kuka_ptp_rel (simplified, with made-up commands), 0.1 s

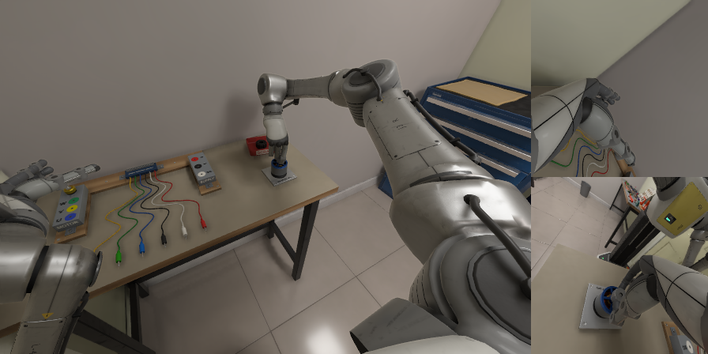R joints 88 54 -108 48 -45 106 25, 635 -350 72, 0 -1 -100, -94 35 0, 11, tips 17 31 122, 18 70 123, 7 48 68, -11 46 60. L joints 25 22 -26 138 -17 -84 132, 616 171 239, 81 -58 -9, -57 -81 15, 104, tips 9 10 133, 25 -112 135, 7 -113 135, -11 -113 131. Torso joints 624. Base. Head -27 41. Camera 131 -40 510, 67 -34 -66, -45 -89 0

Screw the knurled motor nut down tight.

R: PTP_REL {A1 -0.25, A2 2.03, A3 -0.53, A4 2.28, A5 3.65, A6 -4.30, A7 7.60}
R: GRIP(0.0)
R: SET_thumb({thumb_x 0.0, thumb_y -2.9, thumb_z 0.9})
R: SET_index({index_x 0.0, index_y 3.6, index_z 2.0})
L: PTP_REL {A1 -0.05, A2 0.01, A3 0.01, A4 -0.05, A5 0.01, A6 0.09, A7 0.02}
